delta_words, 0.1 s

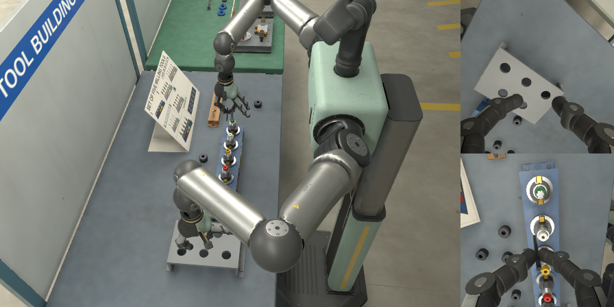R -64 1086 1179, -1 100 0, 99 1 -11, 0, tips 0 -10 145, 23 82 143, 0 8 147, -23 86 142. L -144 1031 557, -1 100 0, -90 -1 -44, 32, tips 0 26 145, 23 -103 129, 0 -24 146, -23 -102 129. Base. Camera 1346, -4 75 66, 100 5 0

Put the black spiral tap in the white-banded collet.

R right 5 down 5 near 26 tipaway 0 close 1t500506498i500500500m500489496r500504497 L near 1 tipaway 0 open 1t500500500i500500500m500500500 B500500500
